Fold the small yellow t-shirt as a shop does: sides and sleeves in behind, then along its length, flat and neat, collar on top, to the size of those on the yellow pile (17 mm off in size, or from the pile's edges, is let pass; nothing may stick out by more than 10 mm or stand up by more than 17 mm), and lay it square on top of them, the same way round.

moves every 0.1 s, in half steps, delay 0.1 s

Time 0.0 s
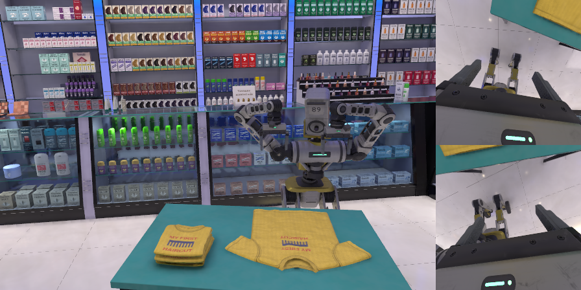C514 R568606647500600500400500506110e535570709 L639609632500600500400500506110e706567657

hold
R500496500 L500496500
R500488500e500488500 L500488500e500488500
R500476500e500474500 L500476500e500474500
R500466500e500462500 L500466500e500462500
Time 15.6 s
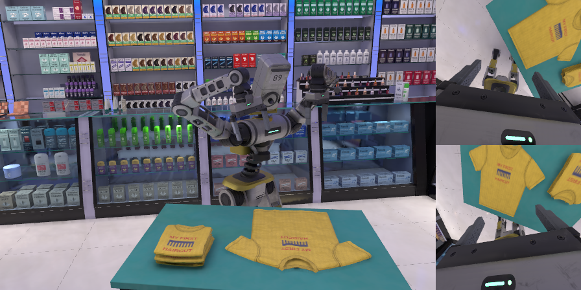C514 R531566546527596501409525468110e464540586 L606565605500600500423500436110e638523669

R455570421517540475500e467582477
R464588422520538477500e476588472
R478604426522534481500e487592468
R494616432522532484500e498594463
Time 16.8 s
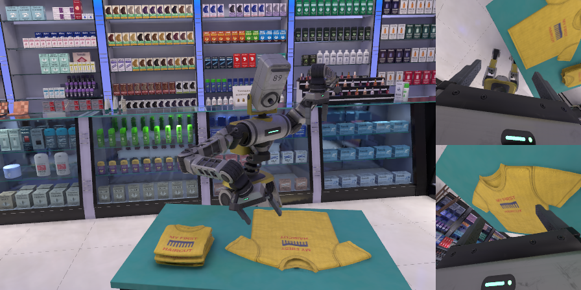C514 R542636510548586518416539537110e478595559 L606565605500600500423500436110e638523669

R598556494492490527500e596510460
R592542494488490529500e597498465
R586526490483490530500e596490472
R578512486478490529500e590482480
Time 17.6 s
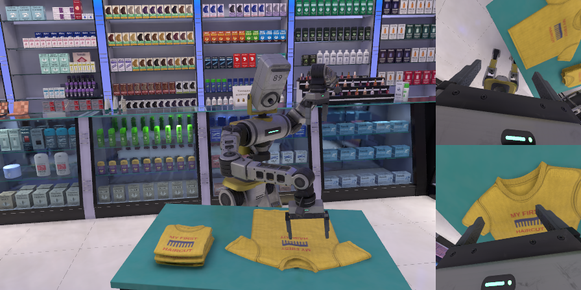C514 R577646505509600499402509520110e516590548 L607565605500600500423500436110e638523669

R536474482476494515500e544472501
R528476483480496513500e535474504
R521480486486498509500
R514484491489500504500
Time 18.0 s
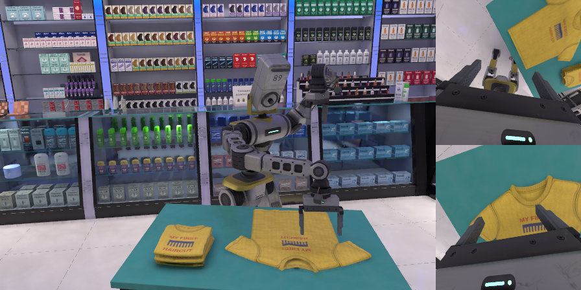C514 R584641501499599484401502515110e523586549 L607565605500600500423500436110e638523669

hold
R501498498
hold
hold
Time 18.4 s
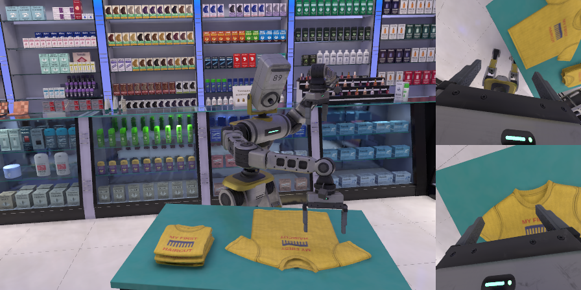C514 R585639500497598479401500515110e525584549 L606565605500600500423500436110e638523669

hold
R500502500499498502460 L500506500500502500460
R500504500499498502460 L498514499500504500460
R502506501500500500460 L498528496500506500460
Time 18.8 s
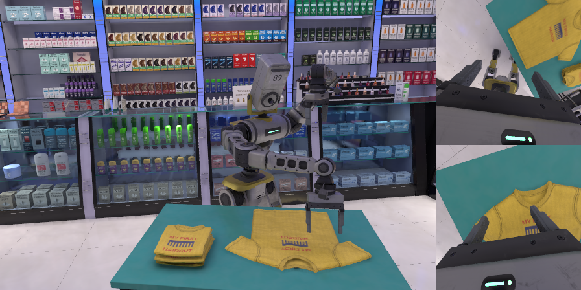C514 R585640500497598479401500514075e525584549 L606566605500600500423500437093e638523669

R500510500 L498540496500510500473
R501514498 L498552496500512500500
R501516498 L498562493500516500500e513514490
R501518498 L496572492500518500500e514518485
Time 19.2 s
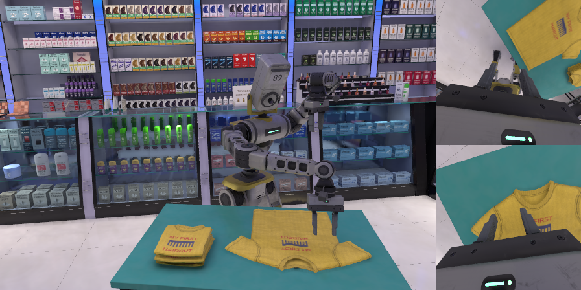C514 R586642500497598479401500515050e526586549 L606577604500600500417500444050e641527667

R501520498 L494580491500520500500e517524480
R501522498 L497588490500522500500e518528476
R501524498 L497594490500522500500e516530472
R501524498 L496598489500524500500e514534468
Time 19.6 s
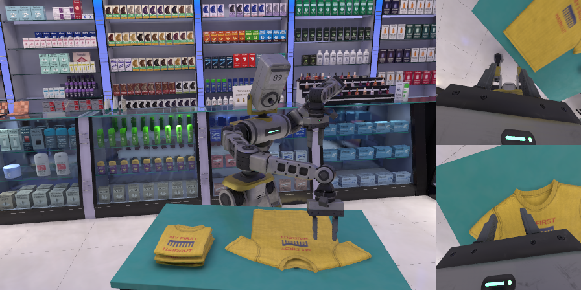C514 R586647500497598479401500515050e527588549 L605596602500600500409500458050e645532661

R503526500 L494602488500526500500e512538464
R501526498 L494604488499526502500e512542461
R501526498 L494604491499524502500e509546462
R502526497 L494604491500524500500e506548459
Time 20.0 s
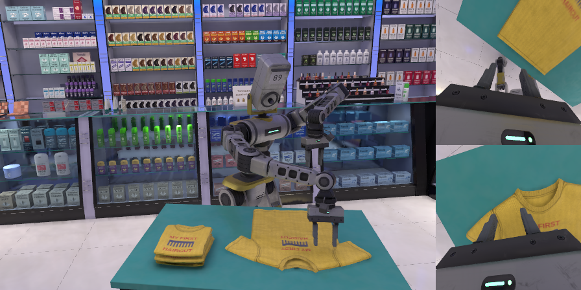C514 R586652499497598479401500515050e528590550 L604618600500600500403500476050e647541653

R501526498 L496604489500526500500e501550458
R501524498 L496600489500526500500
R503524500 L496596489498524499500
R503524500 L496588489498522499500
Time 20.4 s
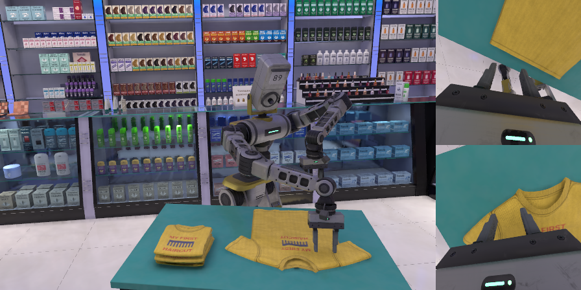C514 R587658499497598479401500515050e529593550 L603640597500600500400500494050e647553644

R501522498 L496584492500520500500
R501518498 L496576492499518502500e492542474
R501516498 L496566492499516502500
R501514498 L498554493500514500500
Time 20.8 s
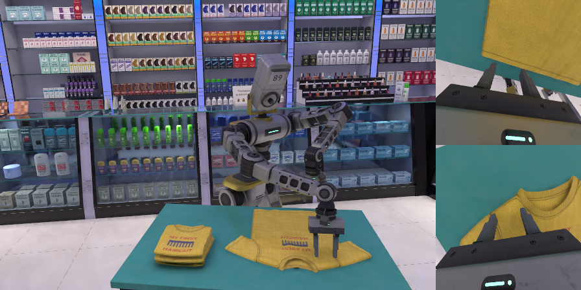C514 R587662499497598479401500515050e531595551 L602657595500600500400500509050e645562638

R501512498 L498544496498510499500
R500508500 L500532497498508499500
R500504500 L500520497
L500508500500502500500
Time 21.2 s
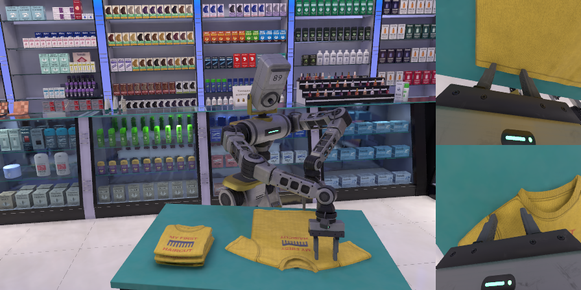C514 R587664499497598479401500515050e531596551 L602664595500600500401500515050e644567636

L500502500
hold
R500500500
hold
R500502500 L500502500
R500504500 L500504500
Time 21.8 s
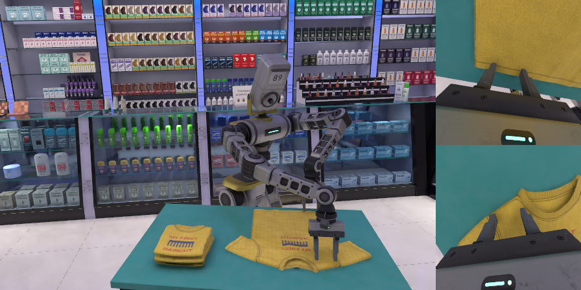C514 R587664499497598479401500515050e532596551 L602665595500600500401500515050e644568636

R500508500 L500508500
R499512502 L500510500
R500514503 L500512500
R500514503 L499514502
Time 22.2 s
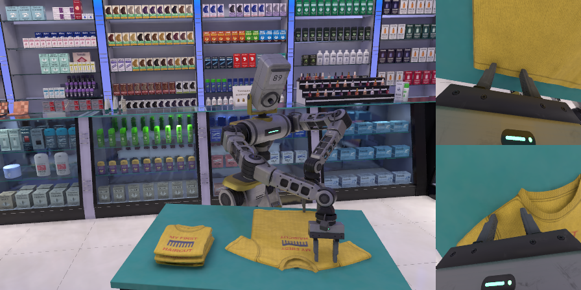C514 R587666499497598479401500515050e532596551 L602666595500600500401500515050e644569635

R500512500 L499514502
R500512500 L500512500
R502508501 L500508500
R500506500 L502506501
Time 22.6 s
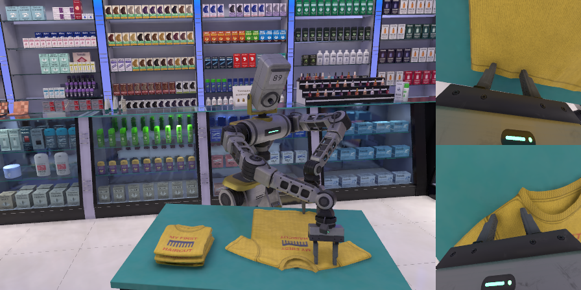C514 R587669499497598479401500515050e532598552 L602669595500600500401500515050e643571635

R500506500
hold
hold
R500506500502498501495 L500506500500500500494
hold
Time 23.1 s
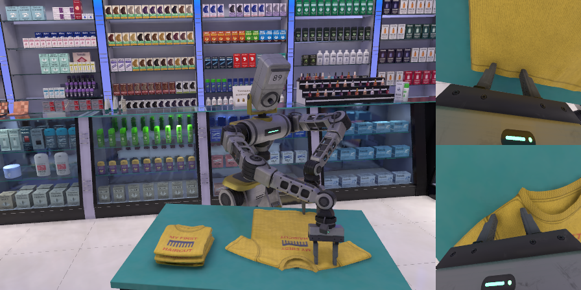C514 R587669499497598479401500514048e533598552 L602669595500600499401500515045e643571635

R500506500500500500500
hold
R500506500500500500495 L502506501502500501495
hold
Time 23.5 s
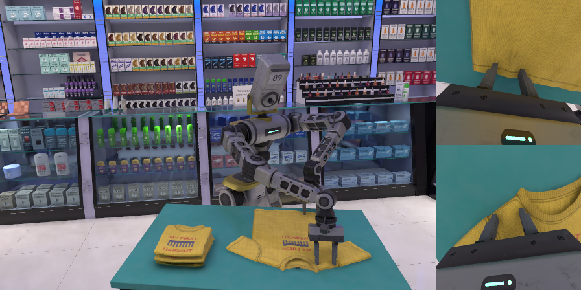C514 R587669499497598479401500514040e533598552 L602669595500600500401500515040e644571635

hold
hold
R500506500502500501494 L500506500501500498495
hold
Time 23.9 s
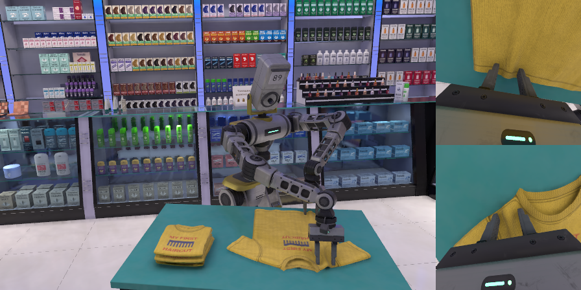C514 R587669499497598479401500514034e533598552 L602669595500600500401500515035e644571635

R498506499500500500500 L500506500500500500500
hold
R498506499500500500496 L502506501500500500494
hold
